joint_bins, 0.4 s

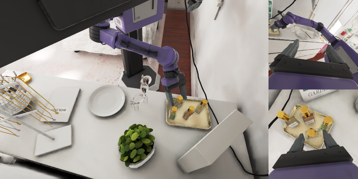R joints 99 35 71 75 55 65 37, 718 -218 65, 57 -5 -82, -9 -100 0, 64. L joints 145 95 45 141 154 46 -61, 348 107 291, 10 -99 -7, -93 -11 35, 94. Torso joints 664. Camera 918 -541 619, -53 27 -80, 53 85 -7

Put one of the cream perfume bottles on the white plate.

128 128 128 127 128 128 127 119 128 127 128 128 129 128 128 255 128
